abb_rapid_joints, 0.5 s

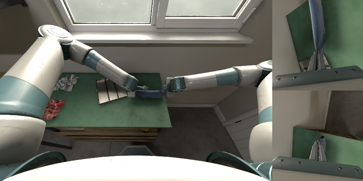R joints 86 46 -114 127 -141 71 5, 579 -222 105, 50 0 -87, -87 0 -50, 3. L joints 97 13 -125 118 49 -70 30, 578 29 110, 50 0 -87, -87 1 -50, 4. Torso joints 771. Base. Head 0 52. Camera 132 -1 688, 61 0 -79, 0 -100 0
T_ROB_R: MoveAbsJ [86.4,46.5,-114.0,127.3,-140.7,71.0,5.4], vmax, fine, tool0;
T_ROB_R: g_MoveTo 2.7;
T_ROB_L: MoveAbsJ [97.2,13.0,-124.6,118.5,48.8,-69.9,29.9], vmax, fine, tool0;
T_ROB_L: g_MoveTo 3.8;
Set_torso [770.7];
Set_base [0.0,0.0,0.0];
Set_head [0.1,52.0];

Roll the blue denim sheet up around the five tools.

T_ROB_R: MoveAbsJ [86.4,46.5,-114.0,127.4,-141.0,71.2,5.5], vmax, fine, tool0;
T_ROB_R: g_MoveTo 0.2;
T_ROB_L: MoveAbsJ [97.2,13.0,-124.6,118.7,48.6,-70.1,30.1], vmax, fine, tool0;
T_ROB_L: g_MoveTo 0.7;
Set_base [0.0,0.1,0.0];
Set_head [0.2,52.0];
